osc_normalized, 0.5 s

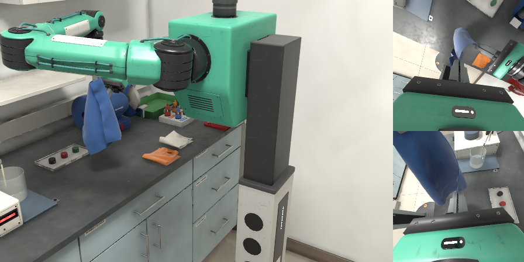R 576 18 293, -6 77 -63, 100 7 -1, 2. L 528 83 410, 1 0 -100, 27 -96 0, 2. Base. Camera -547 1127 832, 48 -78 -39, -85 -53 1

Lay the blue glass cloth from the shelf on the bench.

[-0.044, -0.114, 0.043, -0.209, -0.021, -0.035, 1.00, 0.006, 0.024, -0.029, 0.004, -0.015, -0.496, 1.00, 0.000, 0.000, 0.000]
